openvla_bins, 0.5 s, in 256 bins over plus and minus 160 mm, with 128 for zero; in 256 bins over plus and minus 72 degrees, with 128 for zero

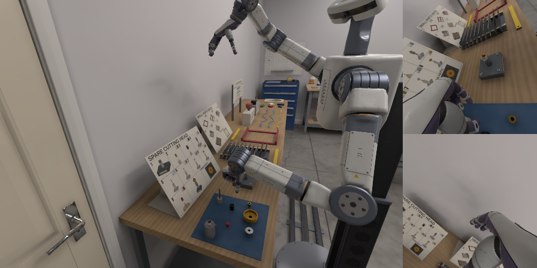R 100 -382 899, 5 93 37, -93 -9 37, 96, tips 15 -12 123, 21 106 124, 4 106 125, -13 107 122, -28 104 102. L 151 233 848, 6 93 37, 12 36 -92, 18, tips 15 -24 124, 15 -70 126, 7 -43 74, -10 -41 66, -21 -39 60. Camera 630, -5 -93 -37

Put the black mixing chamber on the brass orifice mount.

128 128 128 128 128 128 255 128 128 128 128 128 128 128 128 128 128 128 128 128 128 128 115 163 112 128 123 126 47 128 128 128 128 128 128 128 128 128 128 128 128 128 128 128
